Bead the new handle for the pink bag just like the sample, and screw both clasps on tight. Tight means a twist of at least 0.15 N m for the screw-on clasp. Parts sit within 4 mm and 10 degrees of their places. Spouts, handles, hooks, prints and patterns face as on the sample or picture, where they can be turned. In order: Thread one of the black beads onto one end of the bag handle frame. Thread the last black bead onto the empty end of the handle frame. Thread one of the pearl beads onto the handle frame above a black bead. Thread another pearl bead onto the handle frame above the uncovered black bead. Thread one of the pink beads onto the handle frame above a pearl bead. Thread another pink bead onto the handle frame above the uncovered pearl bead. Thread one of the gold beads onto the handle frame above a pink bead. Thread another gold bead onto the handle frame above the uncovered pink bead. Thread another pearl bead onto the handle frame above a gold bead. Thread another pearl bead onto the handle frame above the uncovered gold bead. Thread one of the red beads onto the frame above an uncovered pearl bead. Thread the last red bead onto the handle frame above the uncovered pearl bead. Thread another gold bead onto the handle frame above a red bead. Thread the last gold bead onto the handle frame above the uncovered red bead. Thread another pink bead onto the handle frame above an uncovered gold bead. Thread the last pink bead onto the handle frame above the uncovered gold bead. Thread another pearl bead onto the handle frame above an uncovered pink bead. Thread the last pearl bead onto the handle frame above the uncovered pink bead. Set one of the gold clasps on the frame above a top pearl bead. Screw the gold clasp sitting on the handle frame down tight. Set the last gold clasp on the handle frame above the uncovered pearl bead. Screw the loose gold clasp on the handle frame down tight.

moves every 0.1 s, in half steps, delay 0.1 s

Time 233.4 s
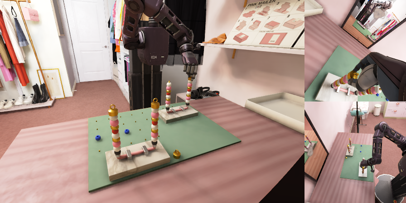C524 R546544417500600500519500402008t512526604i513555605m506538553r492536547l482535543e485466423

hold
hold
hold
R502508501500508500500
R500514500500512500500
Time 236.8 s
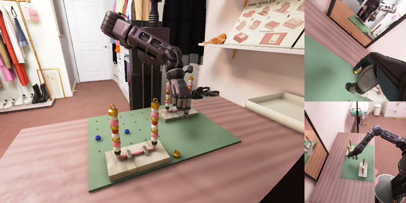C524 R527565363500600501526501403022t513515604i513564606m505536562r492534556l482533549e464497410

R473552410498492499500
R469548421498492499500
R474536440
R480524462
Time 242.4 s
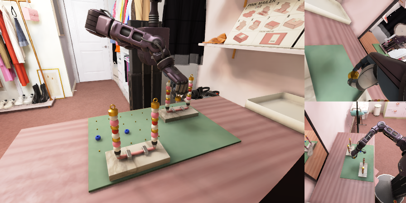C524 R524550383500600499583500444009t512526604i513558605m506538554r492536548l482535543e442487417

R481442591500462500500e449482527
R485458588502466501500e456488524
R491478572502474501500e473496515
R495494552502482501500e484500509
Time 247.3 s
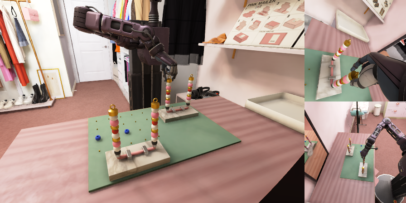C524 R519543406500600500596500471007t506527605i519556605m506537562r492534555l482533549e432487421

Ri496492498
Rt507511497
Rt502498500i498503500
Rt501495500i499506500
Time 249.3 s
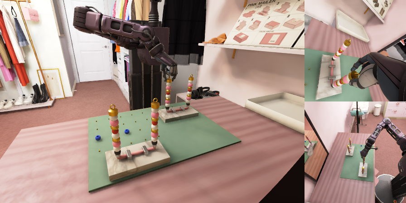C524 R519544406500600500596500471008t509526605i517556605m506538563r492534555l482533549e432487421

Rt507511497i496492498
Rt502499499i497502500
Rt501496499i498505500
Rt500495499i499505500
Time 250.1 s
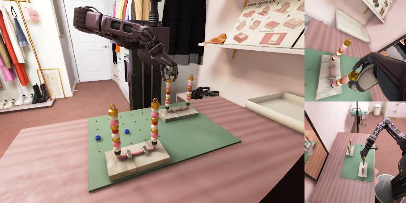C524 R519543406500600500596500471014t505523605i521561605m506538563r492534555l482533549e432487421

R501500503t493508500i506492500
Rt502510500i499491499
Rt508512499i494489497
Rt510508500
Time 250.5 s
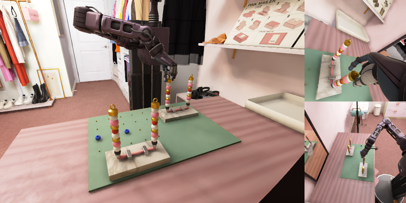C524 R519544406500600500596500471002t499531604i526552605m506538563r492534555l482533549e432487421

hold
Rt509506499i496495498
Rt509506498i495496498
Rt510507498i494496498
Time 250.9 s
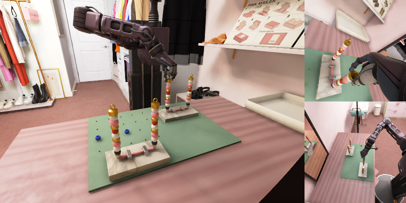C524 R519544406500600500596500471004t502529605i523553605m506538563r492534555l482533549e432487421

Rt510507497i494495498
Rt510509497i494494498
Rt510510497i495493498
Ri496492498
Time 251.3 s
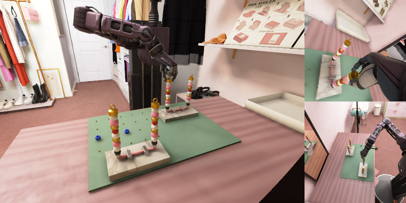C524 R519544406500600500596500471009t510526605i515557605m506538563r492534555l482533549e432487421

Rt504500499i497501500
Rt501497499i498503500
Rt501495500i499505500
Rt498496500i501504500
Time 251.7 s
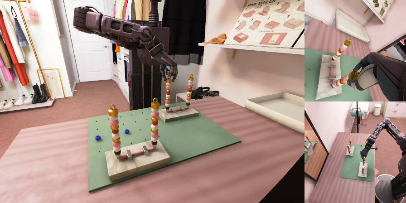C524 R519544406500600500596500471013t514524604i512560605m506538563r492534555l482533549e432487421

Rt493498500i507502500
Rt487503500i513497500
Rt485507500i514493500
Rt490508500i509492500
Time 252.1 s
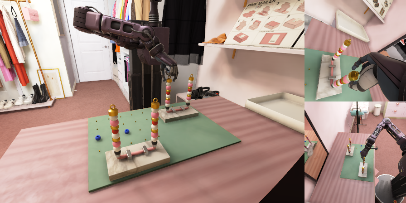C524 R519544406500600500596500471013t502524605i524560605m506538563r492534555l482533549e432487421

Rt499509499i502492499
Rt506511499i496490498
Rt509511499i494490497
Rt509507500i495494499
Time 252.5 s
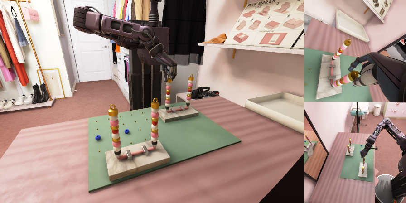C524 R519544406500600500596500471000t500531604i525551604m506538563r492534555l482533549e432487421

Rt509506500
Rt509506499i496496498
Rt509507498i495495498
Rt510507497i494495497
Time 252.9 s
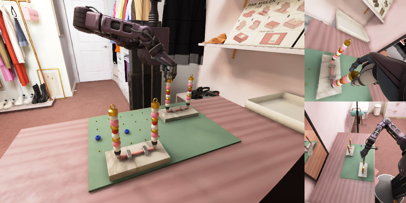C524 R519544406500600500596500471005t504528605i522553605m506538563r492534555l482533549e432487421

Rt510508497i494495498
Rt510509497i494493498
Rt508510497i495492498
Rt506511497
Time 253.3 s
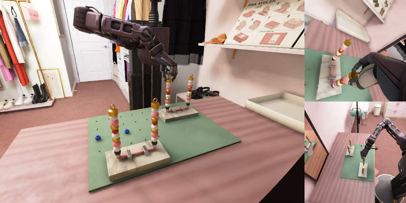C524 R519544406500600500596500471009t512526605i514557605m506538563r492534555l482533549e432487421

Rt502499500i498502500
Rt500495500i499505500
Ri500505500
Rt495497499i505503499
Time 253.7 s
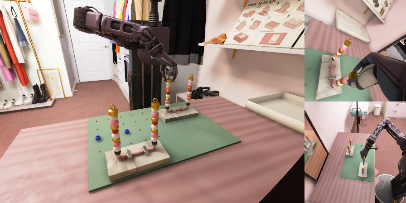C524 R519544406500600500596500471014t514523605i512561605m506538563r492534555l482533549e432487421

Rt489501500i511499500
Rt485505500i514495500
Rt487507499i512493500
Rt495509499i505492499
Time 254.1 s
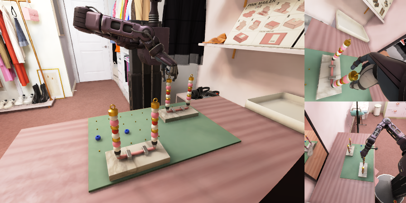C524 R519544406500600500596500471010t499525605i526558605m506538563r492534555l482533549e432487421

Rt504510499i498491499
Rt509511499i494489498
Rt510507500i494493498
hold
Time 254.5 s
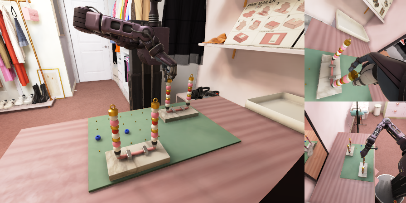C524 R519544406500600500596500471001t500531605i525551605m506538563r492534555l482533549e432487421

Rt509506499i496496498
Rt509507498i495495498
Rt510507498i495495498
Rt510508497i494495498
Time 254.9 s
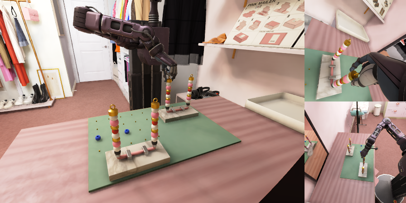C524 R519544406500600500596500471006t505528605i521554605m506538563r492534555l482533549e432487421

Rt510509497i494494498
Rt509510497i495493498
Rt508511497i497492498
Rt503500499i497501500
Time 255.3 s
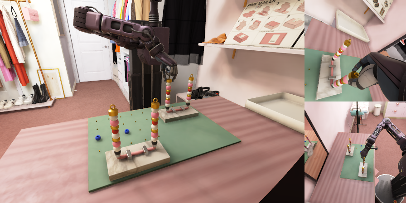C524 R519544406500600500596500471009t512526605i514557605m506538563r492534555l482533549e432487421

Rt501497499i498504500
R501500503t501495500i499505500
Rt497496500i502504500
Rt491499500i508501500
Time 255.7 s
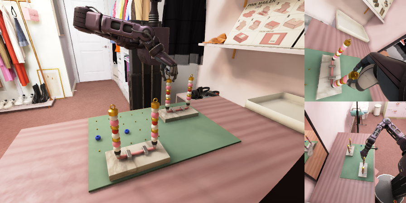C524 R519544406500600500596500471016t513522605i512562605m506538563r492534555l482533549e432487421

Rt486504500i513496500
Rt486507500i514493500
Rt492508499i508492499
Rt500510499i500491499
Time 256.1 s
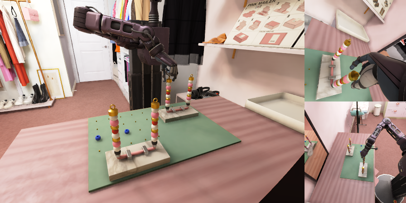C524 R519544406500600500596500471008t498527605i528557605m506538563r492534555l482533549e432487421

Rt507511499i495490498
Rt509511499i494490498
Rt509507500i496495499
Rt509506499i496496498
